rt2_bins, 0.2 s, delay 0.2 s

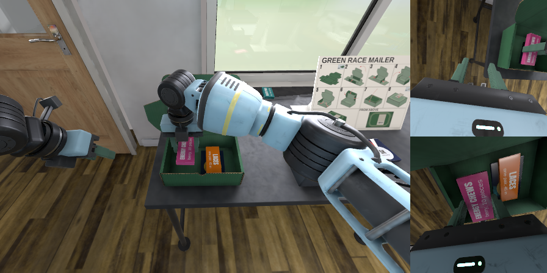R 543 62 103, -1 -1 -100, 1 -100 1, 54. L 467 274 164, 42 -17 -89, -7 -99 16, 45. Base. Head 0 46. Camera 203 1 508, 70 0 -72, 0 -100 0

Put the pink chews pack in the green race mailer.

0 128 128 107 128 128 128 151 128 128 128 128 128 128 150 128 128 128 128 128
